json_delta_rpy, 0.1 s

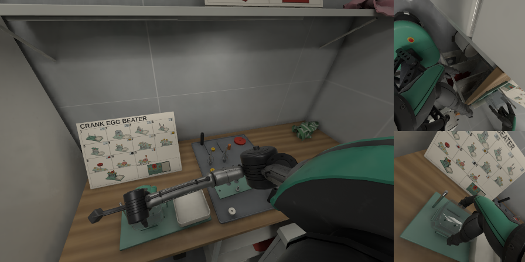R 423 -57 935, -2 0 -100, 96 -29 -2, 90, tips 15 -6 124, 24 100 125, 6 100 125, -10 40 65, -22 40 59. L 275 231 834, 37 -91 18, -12 15 98, 96, tips 15 12 123, 21 -106 124, 4 -106 125, -13 -107 122, -28 -104 102. Base. Head -34 36. Camera 74 -49 1501, 67 -45 -59, -56 -83 0

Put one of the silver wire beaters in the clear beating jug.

{"right": {"position": {"x": 0.1, "y": 0.1, "z": 1.1}, "little": {"little_x": 0.9, "little_y": -1.0, "little_z": 0.8}}}
